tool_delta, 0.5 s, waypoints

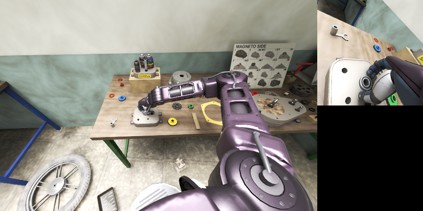R -80 509 400, 0 100 1, -74 0 67, 39, tips 13 14 104, 20 66 105, 5 65 105, -8 34 49, -18 34 45. Base. Head -29 49. Camera 557, 0 75 66, 100 0 0

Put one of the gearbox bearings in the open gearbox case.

R500500476501501501503t500498500i500500500m500501500r500499505l501499503 B500500500
